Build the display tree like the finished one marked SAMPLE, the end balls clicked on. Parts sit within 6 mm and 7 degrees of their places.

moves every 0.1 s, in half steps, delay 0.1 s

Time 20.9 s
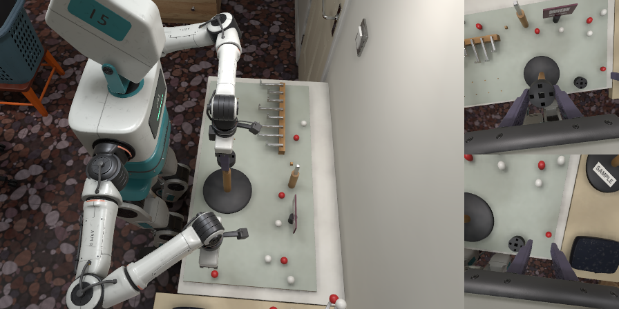C560 R483768320500600500492500400045e418708283 L493742389500600500492500400058e492680464

L500522500
L500522500
L500522500
L500534500
L500546500
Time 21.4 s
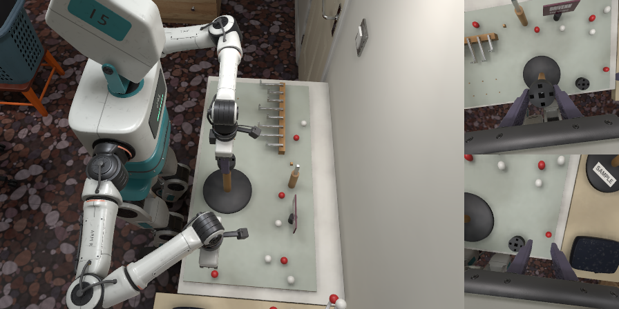C560 R483768320500600500492500400045e418708283 L493748389500600500492500400058e493682464

L500550500
L500546500
L500536500
L500524500
hold
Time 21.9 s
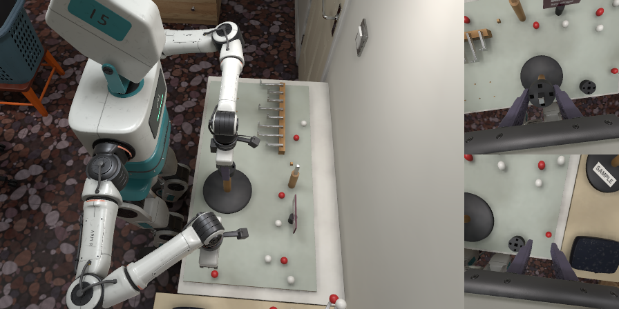C560 R483768320500600500492500400045e418708283 L493760389500600500492500400058e495688464

L500504500
hold
hold
L500504500500500500518
hold
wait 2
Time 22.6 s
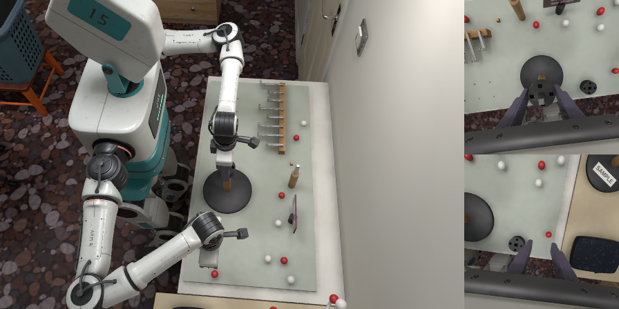C560 R483768320500600500492500400045e418708283 L493761389500600500492500400072e495689464

hold
hold
L500490500
L500474500
L503452503
L506428505
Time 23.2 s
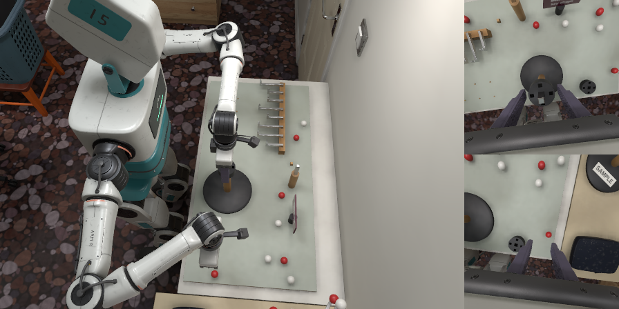C560 R483768320500600500492500400045e418708283 L493758389500600500492500400076e495688464

L521422519
L544434541
L566456561
L581480578e506496566
L586502588
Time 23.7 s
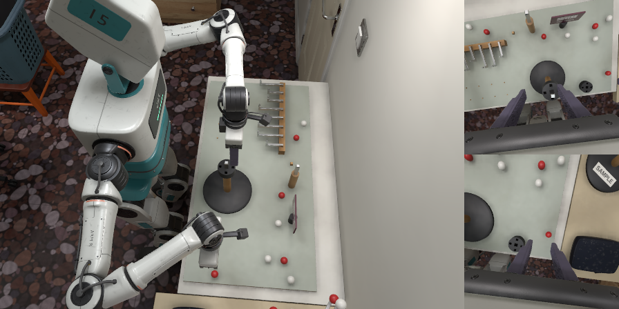C560 R483768320500600500492500400045e418708283 L502741397500600500492500400076e494681472

L585518589500500500500
L580532588
L578542589
L573550588
L569556587
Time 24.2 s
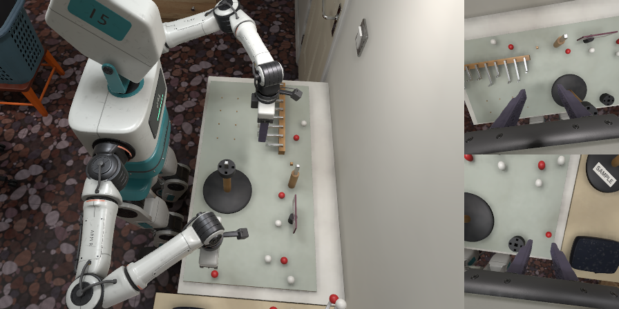C560 R483768320500600500492500400045e418708283 L527748424499600499492499400076e496689494

L564564586
L559572583
L550580579
L539588575e493536538
L528588561
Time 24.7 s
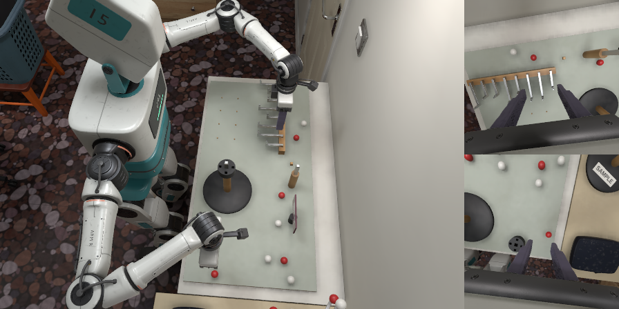C560 R483768320500600500492500400045e418708283 L542765445499600500492499400076e496698504

L516580541
L506562521
L504538508
L500518500
L498506499
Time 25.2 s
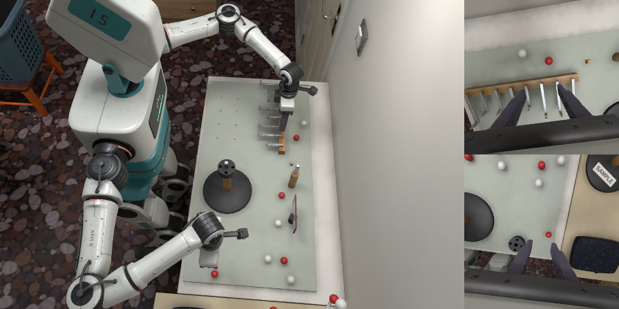C560 R483768320500600500492500400045e418708283 L547784455500600500492500400076e495707509

L500502500
hold
hold
L498500499500500500460
L498500499500500500460
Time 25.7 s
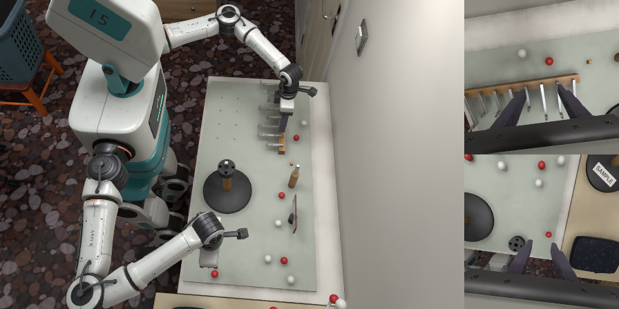C560 R483768320500600500492500400045e418708283 L547785455500600500492500400076e495707509

L500500500500500500460
L500500500500500500460
L500500500500500500480
hold
hold
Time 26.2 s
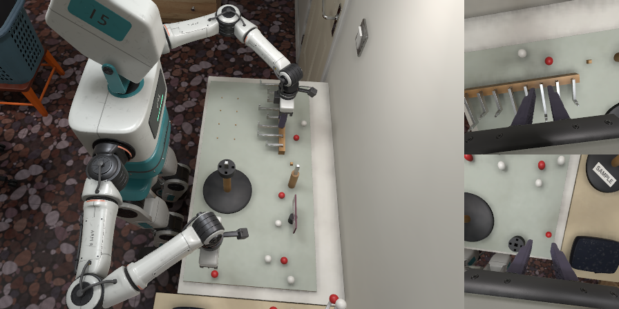C560 R483768320500600500492500400045e419708283 L547785455500600500492500400026e495707509

hold
L500508500
L502522501
L502532501
L501534498
L500530497
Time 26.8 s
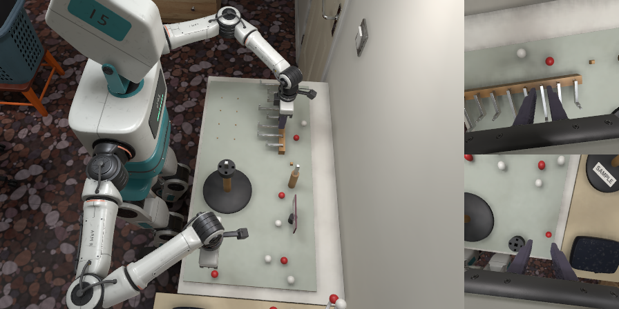C560 R483768320500600500492500400045e418708283 L547789455500600500492500400026e495709508

L500520500
L502510501
L500504500
hold
hold
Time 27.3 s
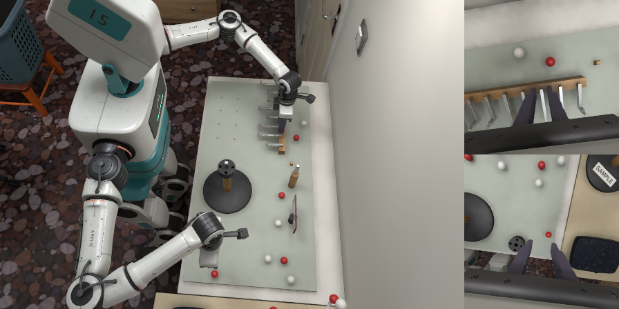C560 R483768320500600500492500400045e418708283 L547794455500600500492500400026e495711507

hold
L500500500500500500474
hold
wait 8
L500492500
L500478500
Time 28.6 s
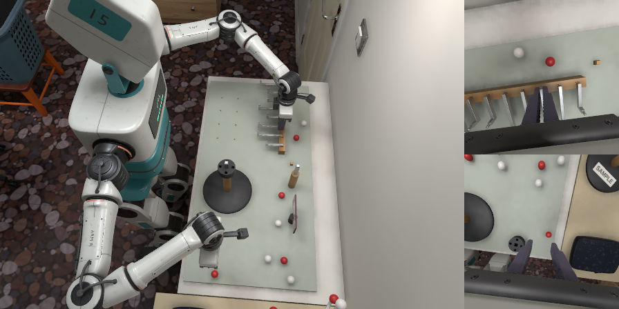C560 R483768320500600500492500400045e418708283 L547794455500600500492500400007e495711507

L500462500
L500448500
L495430493500494500500
L487406481499482502500
L472394465500470503500
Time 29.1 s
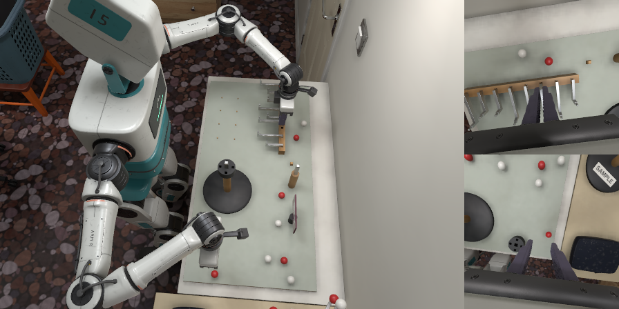C560 R483768320500600500492500400045e418708283 L546782454500600500494500400007e495706509

L459398446500462503500
L450406431500456503500e501444470
L444416423500450503500
L439426420500448503500
L436434414499448502500
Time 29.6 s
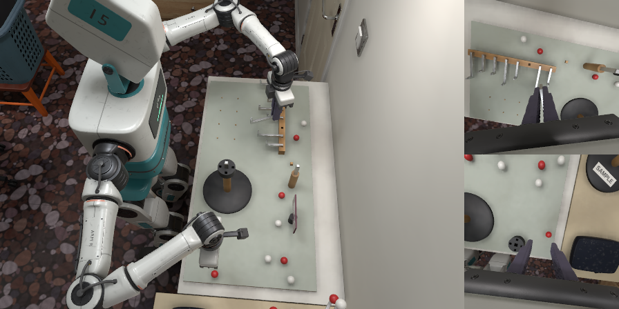C560 R483768320500600500492500400045e419708283 L535755439499600500531500405007e495691502

L435440412499446502500
L434446410499444502500
L432454406499444502500
L430460405496444502500e489456432
L429468404496446502500
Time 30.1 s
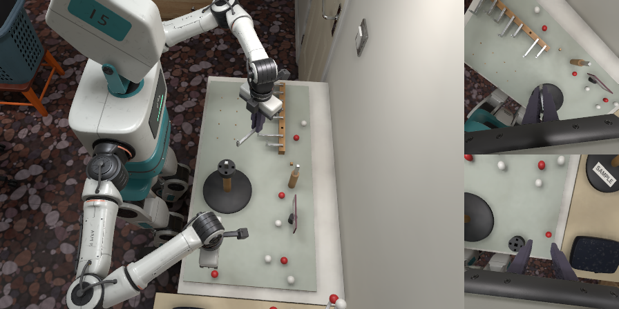C560 R483768320500600500492500400045e419708283 L516739415499600499574500433007e494680486

L427476402497446500500
L430490402497448500500
L435508409499450502500
L449528430499458502500
L471546459497472500500
